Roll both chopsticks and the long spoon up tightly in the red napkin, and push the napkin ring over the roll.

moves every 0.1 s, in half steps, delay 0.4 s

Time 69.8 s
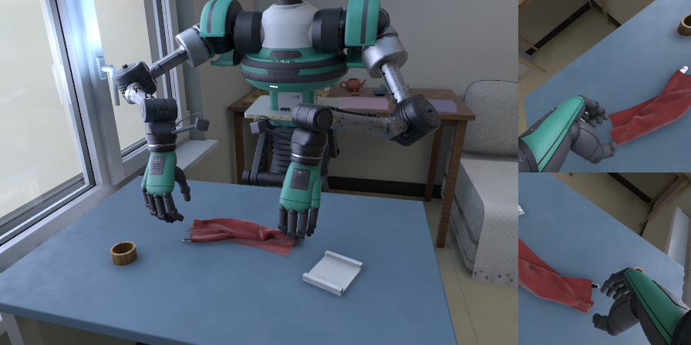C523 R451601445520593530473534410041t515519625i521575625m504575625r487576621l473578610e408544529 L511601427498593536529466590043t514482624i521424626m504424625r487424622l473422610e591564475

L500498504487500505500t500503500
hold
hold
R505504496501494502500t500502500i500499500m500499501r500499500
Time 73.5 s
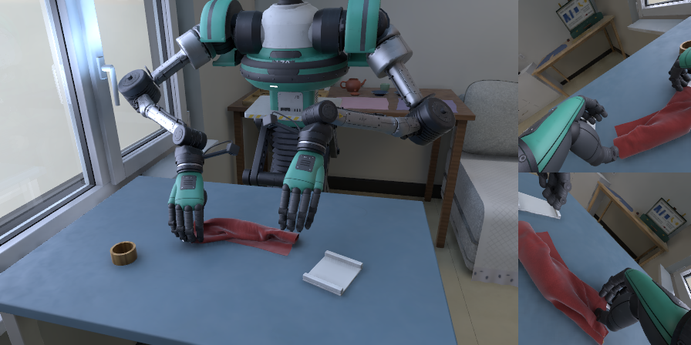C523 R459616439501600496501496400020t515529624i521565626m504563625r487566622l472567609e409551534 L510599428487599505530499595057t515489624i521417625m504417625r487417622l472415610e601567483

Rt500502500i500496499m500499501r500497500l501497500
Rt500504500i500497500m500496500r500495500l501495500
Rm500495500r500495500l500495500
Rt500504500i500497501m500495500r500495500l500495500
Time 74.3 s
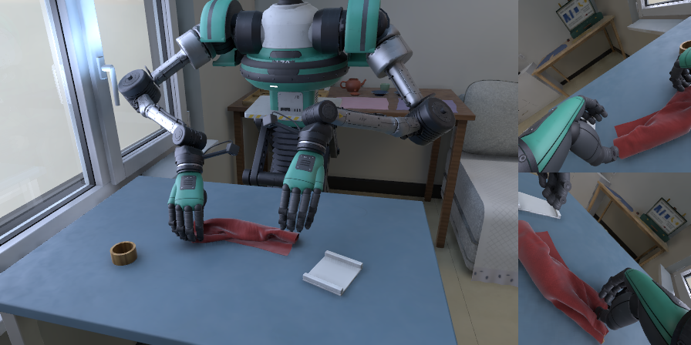C523 R459616439501600496501496400014t515532624i521562625m504560625r487560622l472562609e409551534 L510599428487599505530499595057t515489624i521417625m504417625r487417622l472415610e601567483

Rt500504500i500495500m500495500r500494500l500495500
R499506503t500505500i500494500m500495500r500494500l500495500
Rt500501499i500493499m500494499r500495500l500495500
Rt500503499m500496499
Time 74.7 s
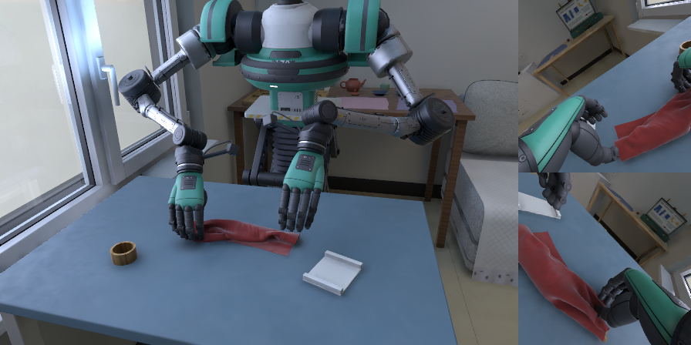C523 R459616439501600496501496400006t515535624i521557626m504555626r487554622l472555609e409551534 L510599428487599505530499595057t515489624i521417625m504417625r487417622l472415610e601567483

Rt501512497i499492497m500496498
R499506503
hold
Ri500494498r500499499
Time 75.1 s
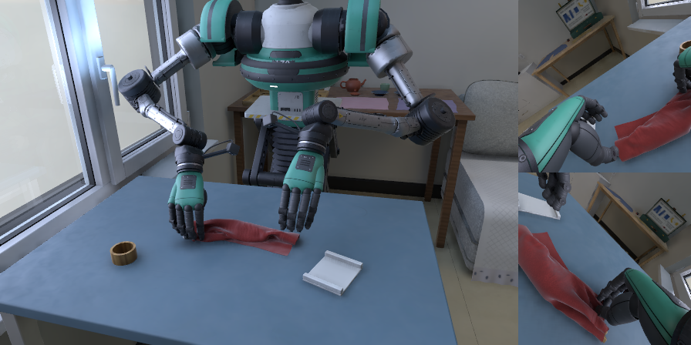C523 R459616439501600496501496400005t515533625i521554626m504551626r487547622l472549609e409551534 L510599428487599505530499595057t515489624i521417625m504417625r487417622l472415610e601567483

Rt501512497
Rt501513496i500493498m501497498
Rt501514495m501496498
Rt501515495i499492497r501499499
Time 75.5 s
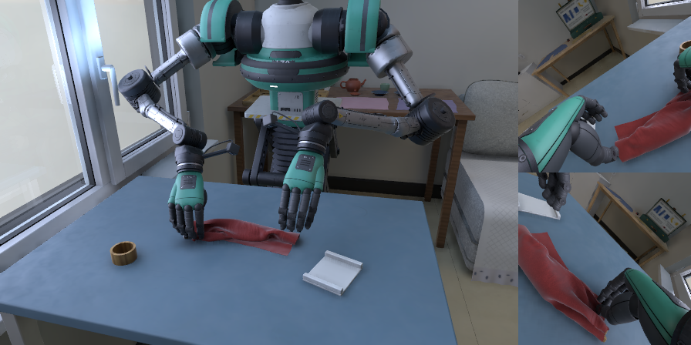C523 R459616439501600496501496400001t515536625i521553626m504551626r487547622l472549609e409551534 L510599428487599505530499595057t515489624i521417625m504417625r487417622l472415610e601567483

Rt500514496m500497499
R499510503t500510497i500494498m500498499r500499500
Ri500494498r500501500
Rt500512496r500501500
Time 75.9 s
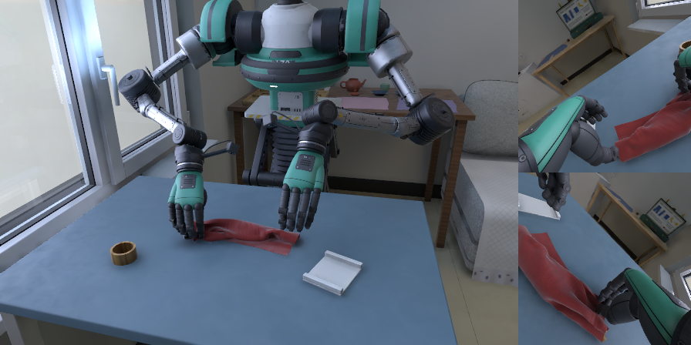C523 R459615439501600496501496400000t516537625i521553626m504550625r487547621l472549609e409551534 L510599428487599505530499595057t515489624i521417625m504417625r487417622l472415610e601567483

R499506503t500513495i499493497m500497499r500499500
Rt501514495r500499500
R499504503t501514495i499492497
Rt500510497i500495498m500498499
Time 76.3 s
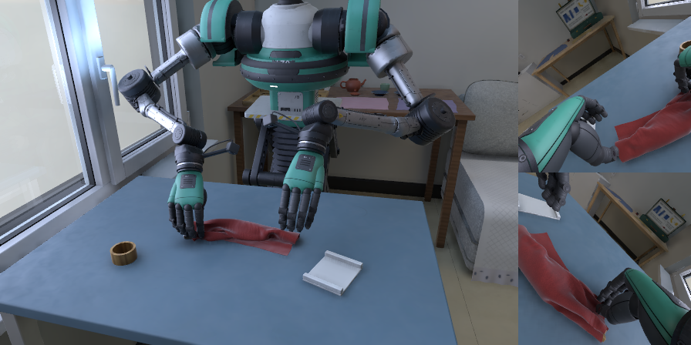C523 R459615439501600496501496400000t516537625i521553626m504550625r488547621l472549609e409551534 L510599428487599505530499595057t515489624i521417625m504417625r487417622l472415610e601567483

hold
R500504500
hold
hold
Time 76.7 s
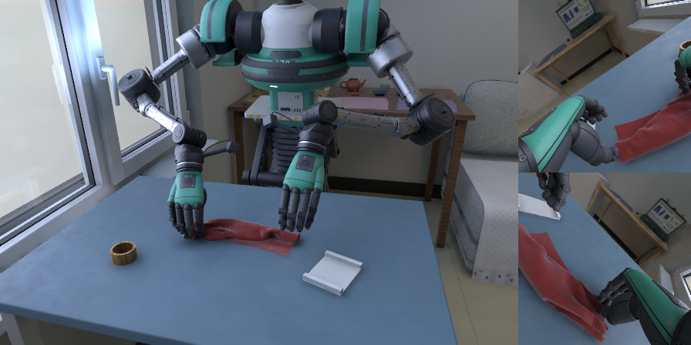C523 R459615440500600496501496400000t516537625i521552625m504549625r488547621l472549609e409551534 L510599428487599505530499595057t515489624i521417625m504417625r487417622l472415610e601567483

hold
hold
hold
hold
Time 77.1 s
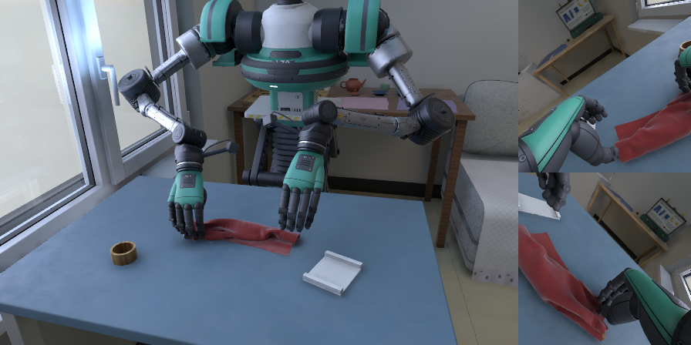C523 R459615439500600496501496400000t516537625i521552625m504549625r488547621l472549609e409551534 L510599428487599505530499595057t515489624i521417625m504417625r487417622l472415610e601567483

hold
R500498504
R501492508
R500488511
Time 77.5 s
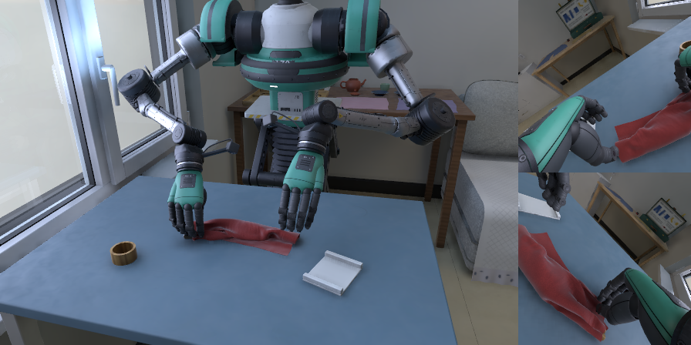C523 R459615439500600496501496400000t516537625i521551625m504549625r488547621l472549609e409551534 L510599428487599505530499595057t515489624i521417625m504417625r487417622l472415610e601567483

R500484513
R501484515
R501486515t501510497i499495498
R501490508t501511497i499494498
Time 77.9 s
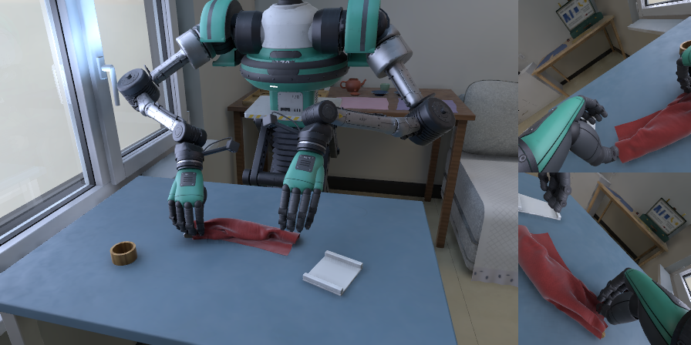C523 R459614441500600496501496400000t515539624i521552625m504549625r488546621l472549609e408550535 L510599428487599505530499595057t515489624i521417625m504417625r487417622l472415610e601567483

Rt501512496i499493498m500497499
Rt501513496
Rt501514495i499492497r500499500
Rt501515494i499491496m501496498
